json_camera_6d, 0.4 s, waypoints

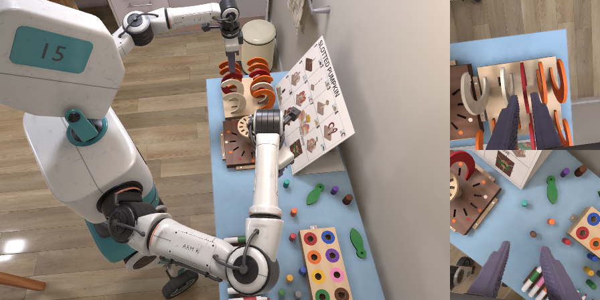R 137 49 922, 17 41 90, 56 71 -43, 47. L 27 -333 1272, 5 49 87, -10 -86 49, 19. Base. Camera 1138, -6 -49 -87
{"right": {"position": [0.137, 0.049, 0.922], "rotation": [0.811, -0.574, 0.114, 0.561, 0.707, -0.431], "gripper": 0.047}, "left": {"position": [0.027, -0.333, 1.272], "rotation": [-0.993, 0.114, -0.005, -0.101, -0.863, 0.495], "gripper": 0.019}, "base": [0.000, 0.000, 0.000]}

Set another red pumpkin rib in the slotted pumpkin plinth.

{"right": {"position": [0.137, 0.049, 0.922], "rotation": [0.811, -0.574, 0.114, 0.561, 0.707, -0.431], "gripper": 0.047}, "left": {"position": [0.031, -0.309, 1.315], "rotation": [-0.994, 0.113, -0.005, -0.100, -0.864, 0.494], "gripper": 0.019}, "base": [0.000, 0.000, 0.000]}
